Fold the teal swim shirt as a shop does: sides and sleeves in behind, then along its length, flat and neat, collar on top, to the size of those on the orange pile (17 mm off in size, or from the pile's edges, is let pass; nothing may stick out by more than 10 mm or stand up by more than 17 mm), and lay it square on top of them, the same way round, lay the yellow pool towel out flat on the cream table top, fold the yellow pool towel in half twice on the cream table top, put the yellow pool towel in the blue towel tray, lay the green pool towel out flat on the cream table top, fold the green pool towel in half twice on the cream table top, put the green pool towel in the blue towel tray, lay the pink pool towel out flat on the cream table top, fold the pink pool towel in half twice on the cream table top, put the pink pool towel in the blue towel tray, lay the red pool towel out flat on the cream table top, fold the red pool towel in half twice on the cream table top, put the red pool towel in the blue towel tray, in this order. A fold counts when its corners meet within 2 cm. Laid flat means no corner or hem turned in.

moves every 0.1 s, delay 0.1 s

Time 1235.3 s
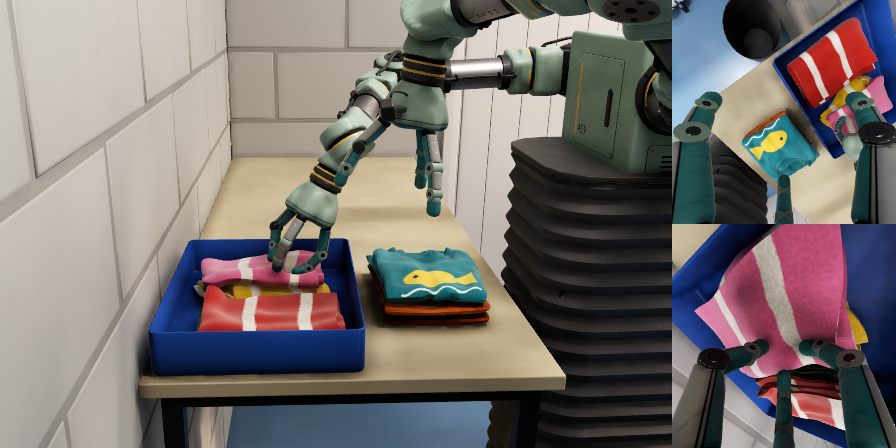C518 R474609532454587485563521425039t500472647i523514647m476514647e529537603 L519563488483599499401483500142t500582647i571459647m429459647e573491436

R501499503
hold
R501499502
hold
hold
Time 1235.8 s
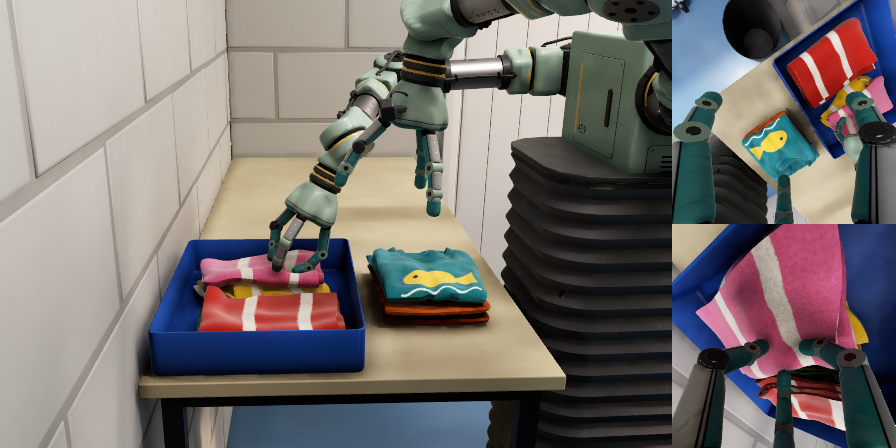C518 R474609533454588485563521425040t500472647i524514647m476514647e529537603 L519563488483599499401483500142t500582647i571459647m429459647e573491436

hold
R501492502t500495500i507502501m495503500
R501484502t500486500i516507500m488507500
R501475503t500479500i526513499m481511500
R503470504501500500500t500480499i528516497m482510499
R507468506502501496500i524514496m487507499
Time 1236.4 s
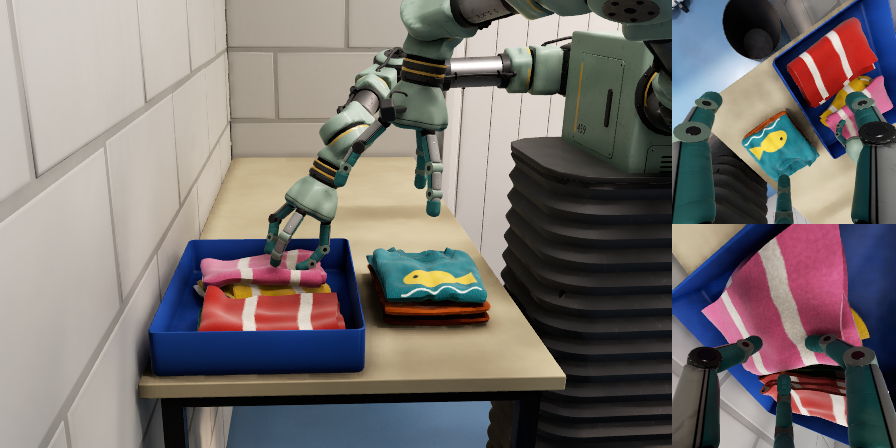C518 R474605533454588486563521425064t500460647i536519647m467519647e528535604 L519563488483599499401483500142t500582647i571459647m429459647e573491436

R512469509504502491500t500494500i505504500
R518469512505502485500i495498501
R523469515507503481500i490496502
R524468516508503479500
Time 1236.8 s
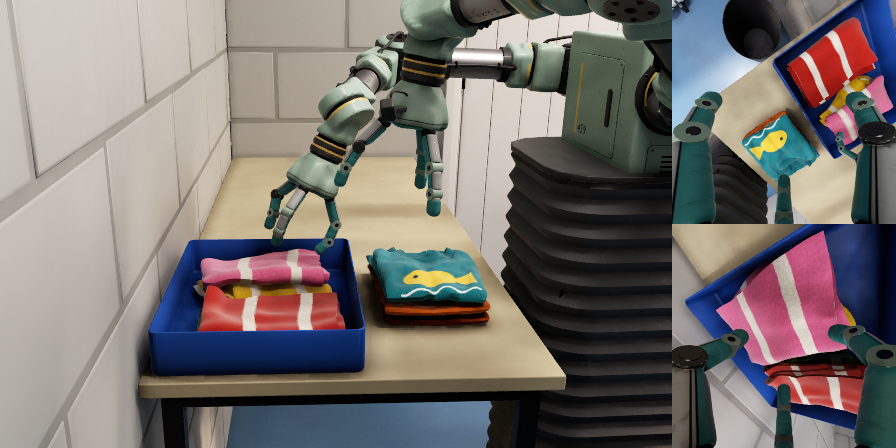C518 R477596535460591489563519425095t500447647i553530645m454526646e529527605 L519563488483599499401483500142t500582647i571459647m429459647e573491436

R523466516508503479500
R519463514508502481500
R515462513508502482500
R512462512508501484500
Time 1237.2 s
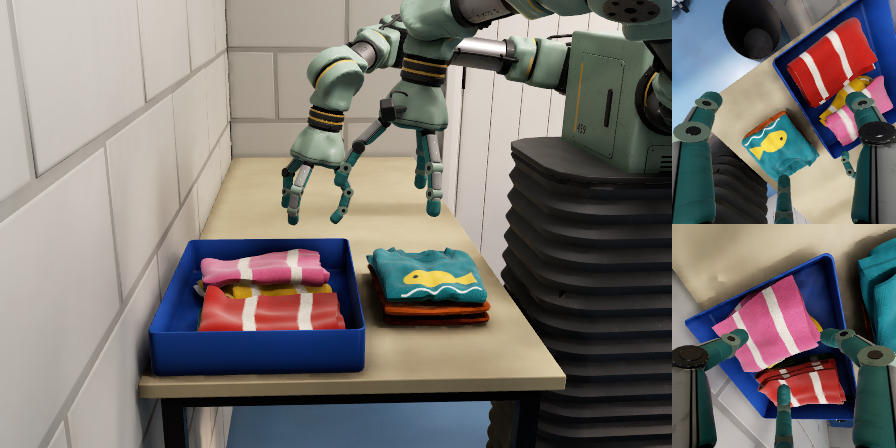C518 R484586540481598498564511424091t500447647i546527646m454526646e530518603 L519563488483599499401483500142t500582647i571459647m429459647e573491436

R510463511508501486500
R508467509507501489500
R506472507506501491500
R504481505
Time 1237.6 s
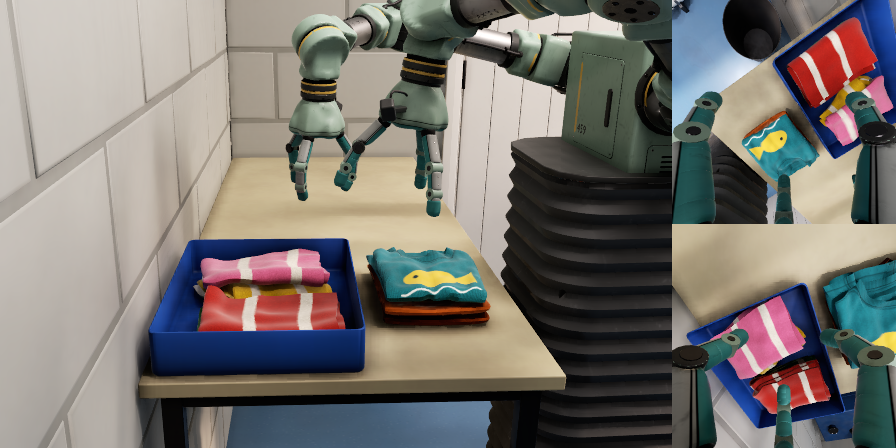C518 R488575544497600507565507424090t500447647i546527646m454526646e532510597 L519563488483599499401483500142t500582647i571459647m429459647e573491436

hold
hold
hold
hold
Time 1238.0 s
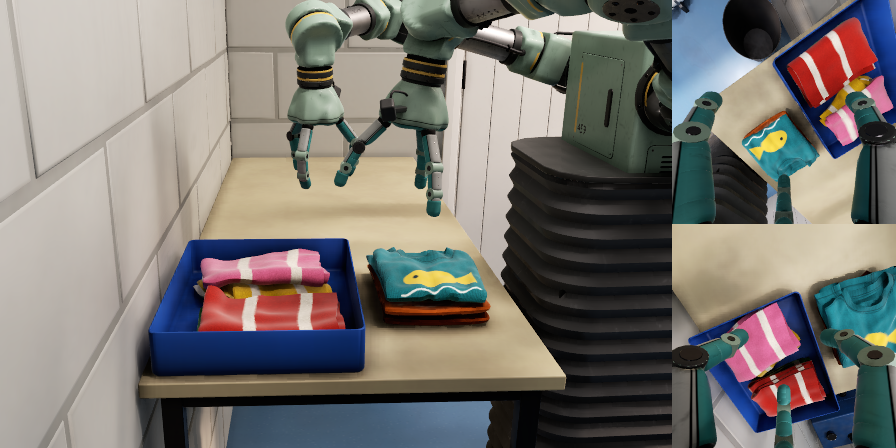C518 R489571545502599510564506424090t500447647i546527646m454526646e533507594 L519563488483599499401483500142t500582647i571459647m429459647e573491436

R505498506t500495499i504502500m496503500 L503498500
R508497511499501501500t500487499i511506500m488507500 L505498500499501500500
R513496518t500482500i518510500m482511500 L508497499499502500500
R516495522498502502500t500476500i522512500m479512500 L510497499499503500500
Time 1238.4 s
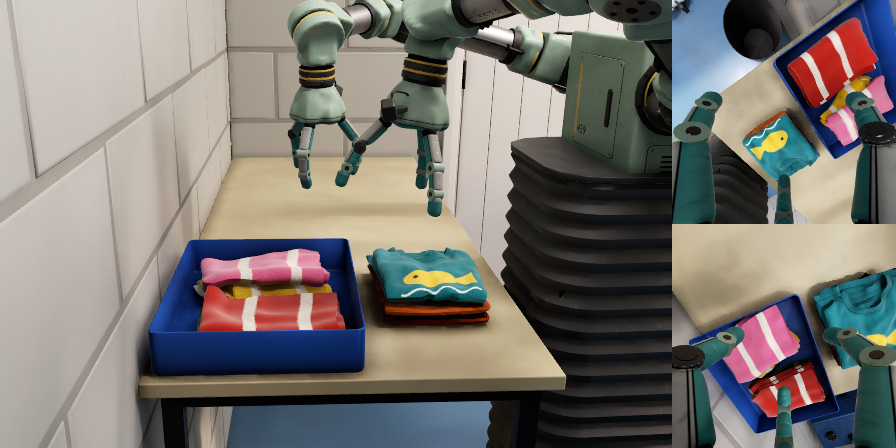C518 R490570546502599510564506423105t500439646i552530647m447530647e533507595 L519563488483599499401483501142t500582647i571459647m429459647e573491436

R520495527498502502500i516509500m485509500 L511496498499503500500
R522494529497503502500t500491500 L512496497499503500500
R524493532497503502500t500497500 L513496497499504500500
R526493534497503502500 L515496497499504500500
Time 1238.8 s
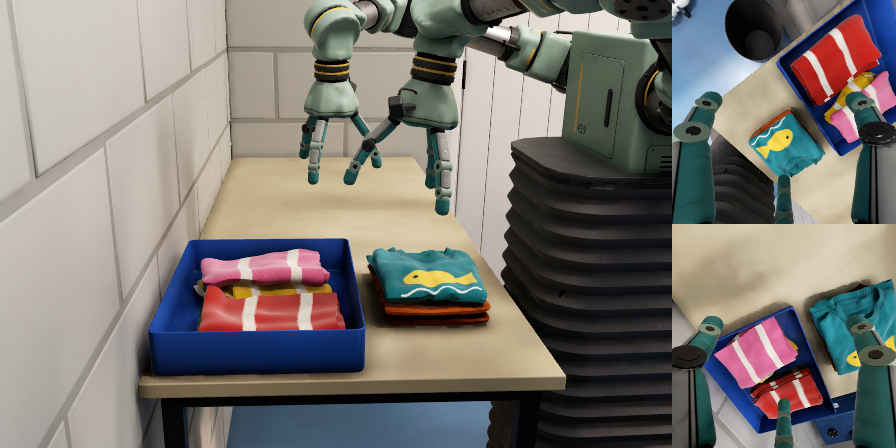C518 R495569554500600507562506422142t500419647i571541647m429541646e533504608 L522562487483599498402483504142t500582647i571459647m429459647e575490434

R527493537497503502500 L515496496499505500500
R529492538497503502500 L516496496499505500500e511497495
R530492540497503502500e516494550 L516495496499505500500
R530492541497503502500 L517495496499505500500
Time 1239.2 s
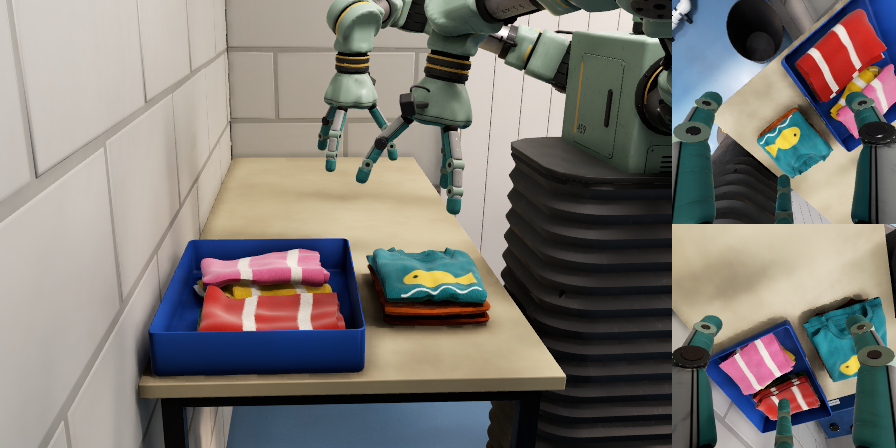C518 R504567565497600504559505420142t500418647i571541647m429541647e536503624 L527561486483598498402483510142t500582647i571459647m429459647e578490432

R531492541497504503500 L517495496499505500500
R531492541497504503500 L518495495499505500500
R530492540497503503500 L517495495499505500500
R529492539497503502500 L517495495499505500500
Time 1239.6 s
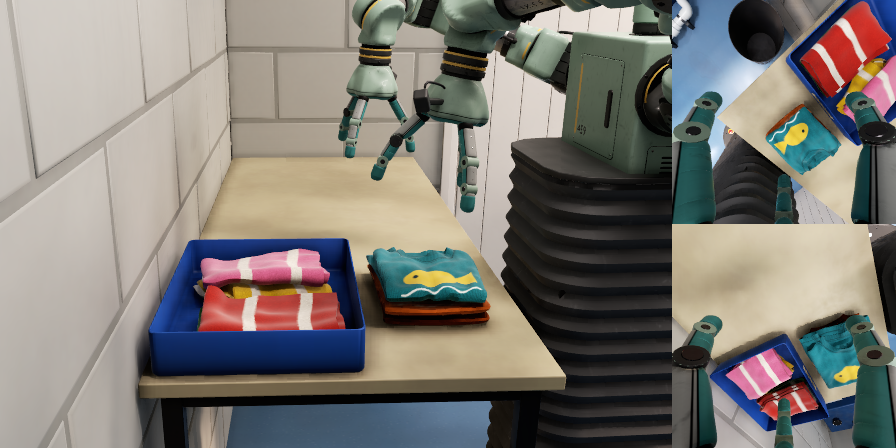C518 R513565578494600501556504417142t500418647i571541647m429541647e543501641 L532560484482598498403483515142t500582647i571459647m429459647e583489430

R529493538497503502500 L516496496499504500500
R528493537497503502500 L515496496499504500500
R527493535497503502500 L514496496499504500500
R525493532497503502500 L514496496499504500500
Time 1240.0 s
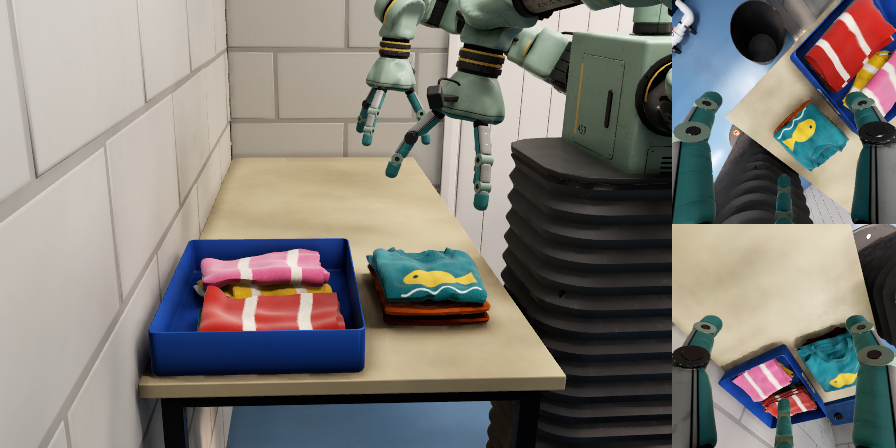C518 R522563590491600498553503415142t500418647i571541647m429541647e551502655 L537559482482598498404483520142t500582647i571459647m429459647e587489427

R523494529 L513497496499504500500
R520495526498502501500 L512497497
R517496522498502501500 L510497497500503500500
R514496518 L508497497
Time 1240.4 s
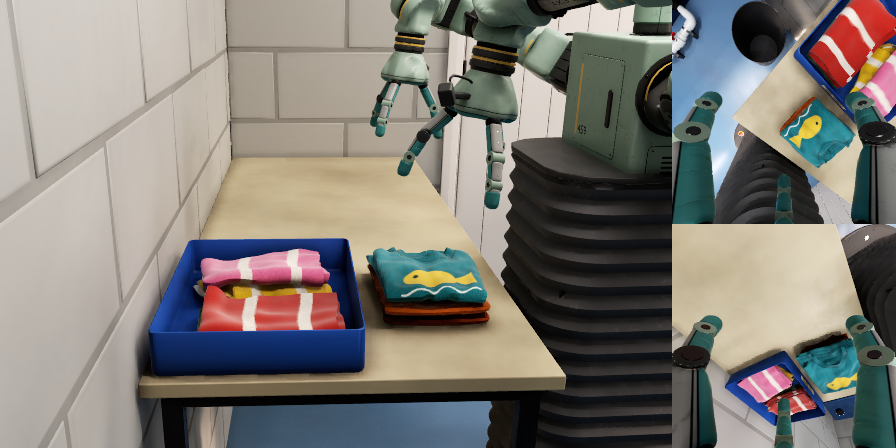C518 R529561599489599495551501414142t500418647i571541647m429541647e560504666 L540558481482598498404483524142t500582647i571459647m429459647e590489425

R510497512499501501500
hold
hold
hold
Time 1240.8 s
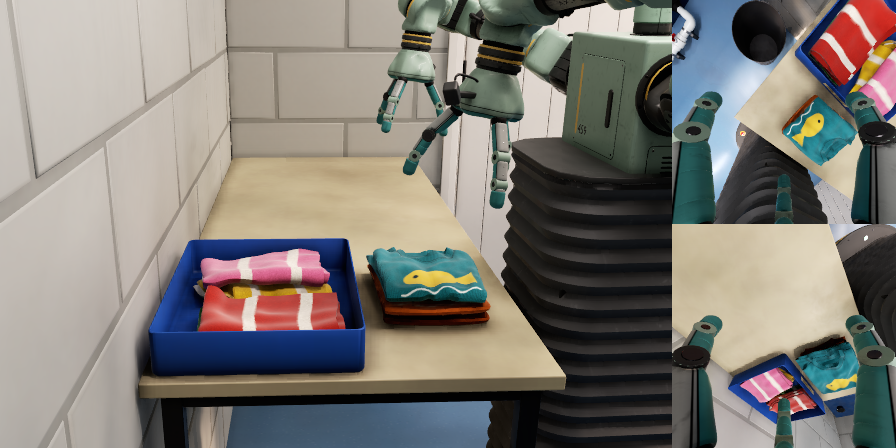C518 R531561603488599494550501413142t500418647i571541647m429541647e565505671 L542558481482598498405483526142t500582647i571459647m429459647e591490424

hold
hold
hold
R501498499 L502499500
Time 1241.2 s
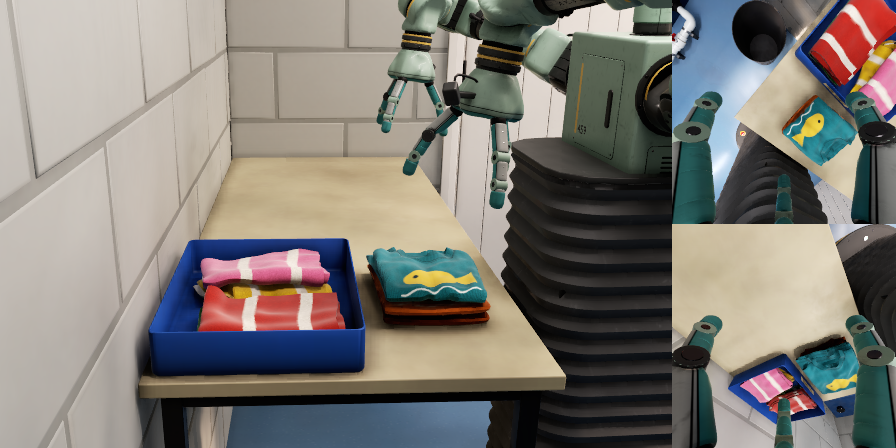C518 R531561603488599494550501413142t500418647i571541647m429541647e565505671 L542558481482598498405483526142t500582647i571459647m429459647e591490424

hold
hold
hold
hold
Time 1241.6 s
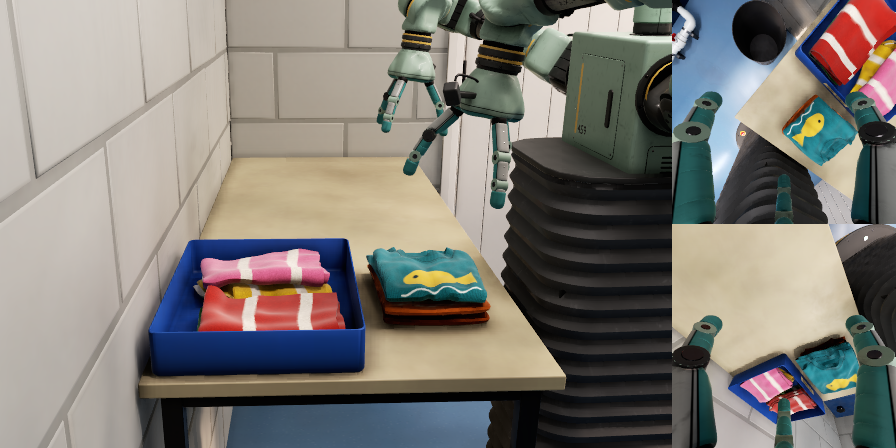C518 R531561603488599494550501413142t500418647i571541647m429541647e565505671 L542558481482598498405483526142t500582647i571459647m429459647e591490424

done
